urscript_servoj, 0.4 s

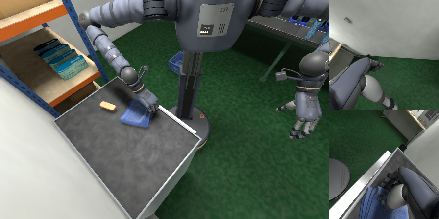R joints -54 67 9 133 59 -37 -23, 252 -282 43, -4 -5 -100, 59 80 -7, 19, tips 15 30 124, 21 65 126, 5 64 125, -12 63 122, -28 67 110. L joints 94 68 -109 130 45 -64 75, 470 249 202, 0 0 -100, -100 0 0, 96, tips 15 12 123, 21 -106 124, 4 -106 125, -13 -107 122, -28 -104 102. Torso joints 922. Camera 714 -218 727, -54 1 -84, 5 100 -3
servoj([-0.9387, 1.1755, 0.1529, 2.3163, 1.0312, -0.6449, -0.4069]) # right
rq_move(203) # right
set_thumb([0.015, 0.030, 0.124]) # right
set_index([0.021, 0.065, 0.126]) # right
set_middle([0.005, 0.064, 0.125]) # right
set_ring([-0.012, 0.063, 0.122]) # right
set_little([-0.028, 0.067, 0.110]) # right
servoj([1.6389, 1.1897, -1.8943, 2.2763, 0.7815, -1.1188, 1.3161]) # left
rq_move(0) # left
set_thumb([0.015, 0.012, 0.123]) # left
set_index([0.021, -0.106, 0.124]) # left
set_middle([0.004, -0.106, 0.125]) # left
set_ring([-0.013, -0.107, 0.122]) # left
set_little([-0.028, -0.104, 0.102]) # left
set_torso([0.922])

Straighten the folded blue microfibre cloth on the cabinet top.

servoj([-0.8207, 1.1566, 0.0584, 2.3462, 0.9636, -0.7065, -0.3354]) # right
rq_move(190) # right
set_thumb([0.015, 0.026, 0.125]) # right
set_index([0.021, 0.067, 0.126]) # right
set_middle([0.004, 0.067, 0.125]) # right
set_ring([-0.012, 0.067, 0.121]) # right
set_little([-0.027, 0.068, 0.110]) # right
